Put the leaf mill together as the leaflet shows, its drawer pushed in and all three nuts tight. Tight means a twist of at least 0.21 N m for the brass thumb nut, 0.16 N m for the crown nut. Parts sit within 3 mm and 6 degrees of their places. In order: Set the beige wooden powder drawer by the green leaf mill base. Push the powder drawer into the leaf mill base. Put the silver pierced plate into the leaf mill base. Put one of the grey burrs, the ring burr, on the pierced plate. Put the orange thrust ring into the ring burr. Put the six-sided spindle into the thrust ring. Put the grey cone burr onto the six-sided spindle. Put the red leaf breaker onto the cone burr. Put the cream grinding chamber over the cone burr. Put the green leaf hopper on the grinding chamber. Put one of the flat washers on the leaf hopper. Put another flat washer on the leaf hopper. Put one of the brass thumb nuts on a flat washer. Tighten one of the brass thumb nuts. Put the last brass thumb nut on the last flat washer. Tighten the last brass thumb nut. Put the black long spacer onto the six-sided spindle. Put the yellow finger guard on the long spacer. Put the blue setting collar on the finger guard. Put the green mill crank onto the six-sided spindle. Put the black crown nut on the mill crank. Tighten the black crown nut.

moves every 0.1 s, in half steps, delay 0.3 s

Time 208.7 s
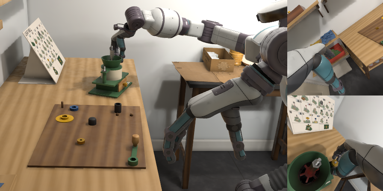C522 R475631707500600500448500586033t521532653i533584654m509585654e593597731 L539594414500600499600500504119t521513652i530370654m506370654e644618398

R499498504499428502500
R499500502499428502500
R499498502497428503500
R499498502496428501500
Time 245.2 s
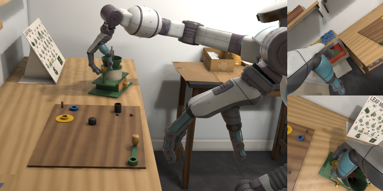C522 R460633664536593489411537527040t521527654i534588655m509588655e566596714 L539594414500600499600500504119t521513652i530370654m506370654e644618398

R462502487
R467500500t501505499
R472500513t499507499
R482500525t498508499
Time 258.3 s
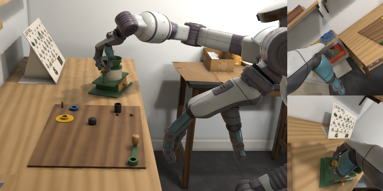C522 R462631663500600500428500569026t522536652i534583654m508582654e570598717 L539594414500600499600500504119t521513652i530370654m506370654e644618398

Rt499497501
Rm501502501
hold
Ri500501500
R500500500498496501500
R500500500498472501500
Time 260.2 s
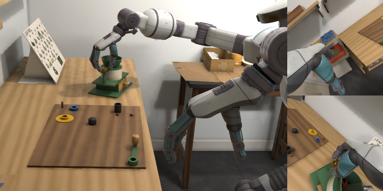C522 R461630663500600500408500460032t521532653i534585654m509584655e584599726 L539594414500600499600500504119t521513652i530370654m506370654e644618398

Rm500495500
Ri500496501m500499500
Ri500496500
Ri500495500
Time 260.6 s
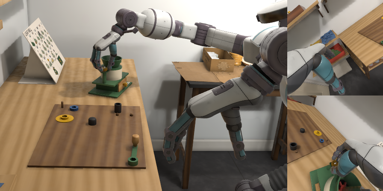C522 R461630663499600499412499452023t521535653i534580654m509578655e584600726 L539594414500600499600500504119t521513652i530370654m506370654e644618398

Ri500494500
Rt500502500i500499500m500498500
Rt501512497i499495498m499494497
R501500502t502522494i498491496m499489495
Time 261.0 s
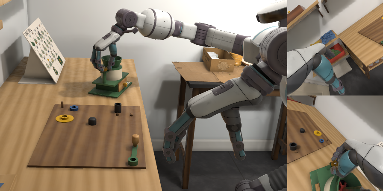C522 R461631663499600499412499453022t521534653i534576655m509577655e584600726 L539594414500600499600500504119t521513652i530370654m506370654e644618398

Rt502524493i498489496m499489495
R500498500500504500500t502520494i498490496
R500498500500526500500t502520494i498489496
R500500500500548500500
R501498502500554500500i498490497
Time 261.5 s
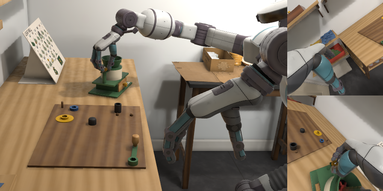C522 R461631663500600499412499452017t521537653i534574654m509575654e584600726 L539594414500600499600500504119t521513652i530370654m506370654e644618398

R501498502500544500500
R500500500500536500500t505523493i497489496m500487495e495490497
R500500500502534499500t506522493m500488495
R500498500502534499500t507523493m499487495
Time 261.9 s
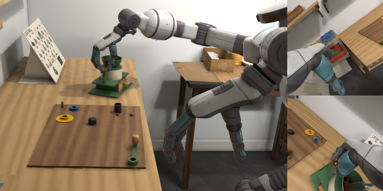C522 R461631663500600499403499476016t519538653i534573654m509576654e584599726 L539594414500600499600500504119t521513652i530370654m506370654e644618398

R501500502500534500500t508526491i498488495m499485493
R500500500500534500500t509530490i498487495m499484493
R502500499502532499500m499484493
R502498499502532499500
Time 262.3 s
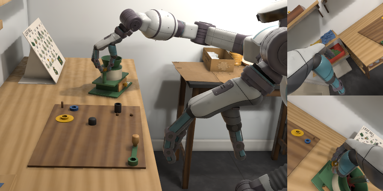C522 R461631663500600499400500501017t518537652i534573654m509576654e583598726 L539594414500600499600500504119t521513652i530370654m506370654e644618398

R502500499500534500500
R502500499499534498500
R502500499501534498500t511529489e478492487
R500500500501534498500t513529490m498482492
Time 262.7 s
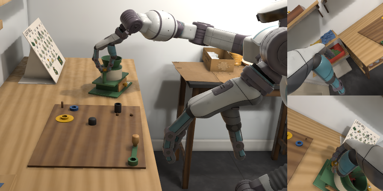C522 R461631663499600499403499523016t518538653i535572654m509576655e580598724 L539594414500600499600500504119t521513652i530370654m506370654e644618398

R502498499502532499500
R502500499500520500500
R502500499500510500500
hold
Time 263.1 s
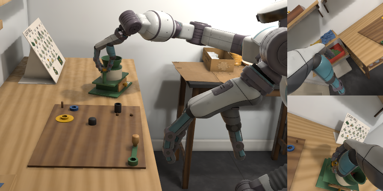C522 R461631663499600499410500544016t517539652i535572654m509577655e576597722 L539594414500600499600500504119t521513652i530370654m506370654e644618398

Rt514528490i495486495
hold
Rt508514496i498493497m500491496
Rt500501500i501499500m500499500
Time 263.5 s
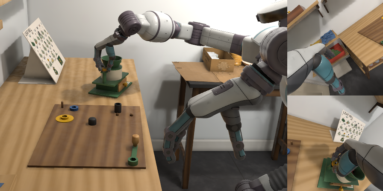C522 R461631663499600499415500552015t516539652i535573654m507576655e575598721 L539594414500600499600500504119t521513652i530370654m506370654e644618398

Rt500499500i501500500m500501500
hold
R500500500t501499500i500501500m500500499
Rm500500499
Rt501495500i499505499m500504500
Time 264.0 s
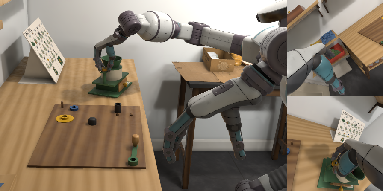C522 R461631663499600499415500552018t515538652i536574655m507578655e575597721 L539594414500600499600500504119t521513652i530370654m506370654e644618398

Rt504492500i500510499m501508500
Rt505493500i499511499
Rt504498501i498507501m502503500
Ri498501501m501499500
hold
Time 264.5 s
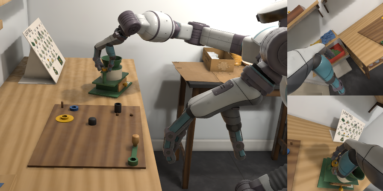C522 R461631663499600499415500553027t517533652i536579654m507582655e574597720 L539594414500600499600500504119t521513652i530370654m506370654e644618398

hold
hold
R500500500500470500500
R500500500500442500500
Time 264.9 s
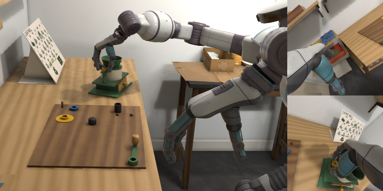C522 R461631663499600499415500553034t521531653i534585655m509585655e574597720 L539594414500600499600500504119t521513652i530370654m506370654e644618398

R501500504500426500500
R499498502498424501500e541500524
R499500502498424501500
R499498502498426501500
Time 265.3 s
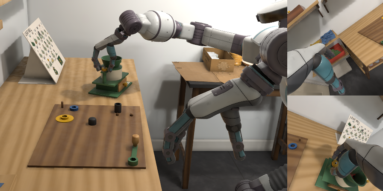C522 R461631662500600500405500530033t521531653i534585655m509584655e578598723 L539594414500600499600500504119t521513652i530370654m506370654e644618398

R501500502496424501500t501500500
R499498502497430503500t501503500i500498500m500498500e505504503
R499500502497454503500t501506500i500495500m500495500
R498498501498480501500t500506500i500495500m500495500
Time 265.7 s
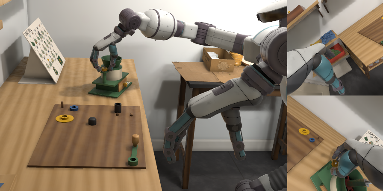C522 R461631663500600501402500478033t521531653i534585655m509584655e583598726 L539594414500600499600500504119t521513652i530370654m506370654e644618399

Rt500505500i500495500m500495500
Rt499500500i500495500m500495500
R500500500i500495500m500495500
Ri500494500m500495500
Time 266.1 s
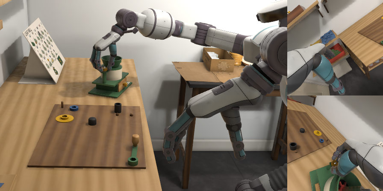C522 R461631663499600499412499452024t522535654i534580655m509580655e584599726 L539594414500600499600500504119t521513652i530370654m506370654e644618398

Ri500494500m500500499
Rt501513496i499495498m500495497
Rt502525492i498491496m499490495
R500500500500504500500t503527491i498490495m499489495
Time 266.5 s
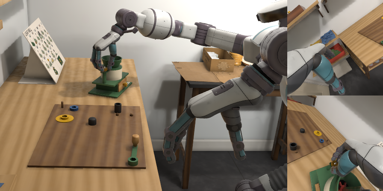C522 R461631663499600499412499452020t521534654i534575655m509575655e584599726 L539594414500600499600500504119t521513652i530370654m506370654e644618398

R500498500500524500500t502523493i498490496m499490496
R500498500500544500500
R500498500500546500500
R500498500500538500500t505523493m500489496
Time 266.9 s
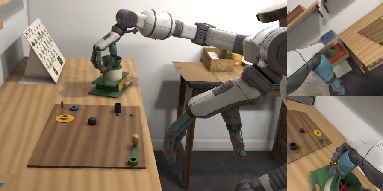C522 R461631663500600499411499454016t521538653i534574654m508575654e584599726 L539594414500600499600500504119t521513652i530370654m506370654e644618398

R500498500502534499500t508526491i498489496m500487494
R498500501502532499500t509529490i497488496m499485493
R500500500502532499500t511531490m499483493e493492496
R501498502500532500500
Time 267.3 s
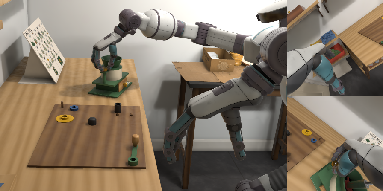C522 R461631663500600498402499482016t516538652i534573654m509576655e584599727 L539594414500600499600500504119t521513652i530370654m506370654e644618398

R501498502500534500500t514531489
R500500500500534500500
R500500500501534498500
R500500500501532498500t516530489i497487495m498482491
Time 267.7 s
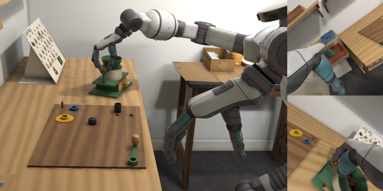C522 R461631663499600499400499503016t515538652i534573654m509577655e583598726 L539594414500600499600500504119t521513652i530370654m506370654e645618398

R500500500502532499500
R501500498502532499500e478494487
R501500498501534498500
R499500498499532498500t515530489i496484494m500485494
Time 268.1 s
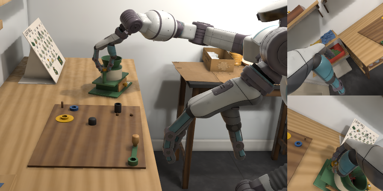C522 R461631663499600499403500525016t516539653i534574654m509576654e580598724 L539594414500600499600500504119t521513652i530370654m506370654e644618399

R499500498500520500500
hold
Ri496482493m500489495
hold
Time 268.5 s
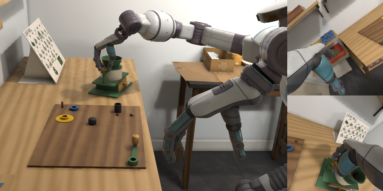C522 R462631664499600499411500545014t517539652i534575655m508572653e577597722 L538594414500600499600500504119t521513652i530370654m506370654e644618398

hold
Rt508516496i498491497m500494498
Rt500501500i501500500m499500500
Rt500499500
Ri500501500m500500499
R500500494499500498500t502500500m500500499
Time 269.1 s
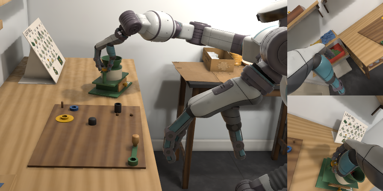C522 R462631664499600499411499546015t517539652i534576655m509573653e577597722 L539594414500600499600500504119t521513652i530370654m506370654e644618398

Rt502500500i499501500m501501500
Rt502496500i499505500m500505500
Rt503492500i499509499m501510500
Rt504493500i499507499m501511500
